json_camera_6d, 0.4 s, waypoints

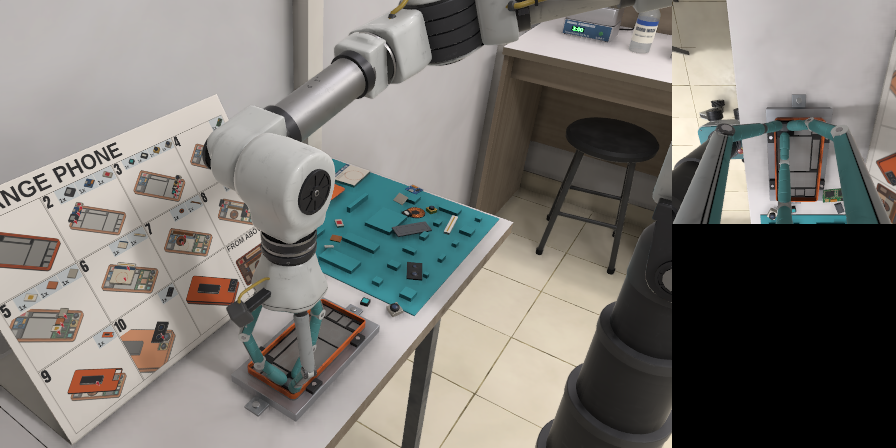R -57 197 758, -3 83 56, -42 -52 75, 9, tips 0 -10 198, 9 7 198, -10 7 198. Base. Camera 626, 3 -83 -56
{"arm": {"position": [-0.057, 0.197, 0.758], "rotation": [-0.907, 0.210, -0.364, -0.419, -0.517, 0.747], "gripper": 0.009, "thumb": [0.000, -0.010, 0.198], "index": [0.009, 0.007, 0.198], "middle": [-0.010, 0.007, 0.198]}, "base": [0.000, 0.000, 0.000]}

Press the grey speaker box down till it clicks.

{"arm": {"position": [-0.057, 0.203, 0.765], "rotation": [-0.908, 0.216, -0.359, -0.418, -0.521, 0.744], "gripper": 0.010, "thumb": [0.000, -0.012, 0.201], "index": [0.010, 0.004, 0.201], "middle": [-0.010, 0.004, 0.201]}, "base": [0.000, 0.000, 0.000]}
